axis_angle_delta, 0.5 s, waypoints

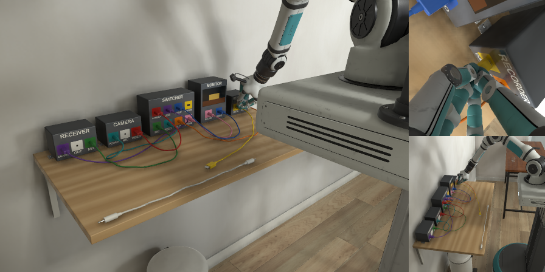R 699 -318 974, 58 2 -82, 8 -100 3, 5, tips 0 -8 148, 3 1 149, -2 8 144, -12 10 148, -7 -2 151. Base. Camera -161 588 1336, 71 -59 -38, -63 -77 1

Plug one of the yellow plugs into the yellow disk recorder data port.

position: 0.5 -0.2 0.2; rotation: -0.34 -0.93 -0.15 0.8; gripper: 4.7; thumb: 0.0 3.9 -3.6; index: -5.1 1.4 -5.8; middle: -1.9 -3.7 -4.6; ring: 3.2 -3.8 -5.2; little: 5.4 1.7 -6.1
base: 0.0 0.0 0.0
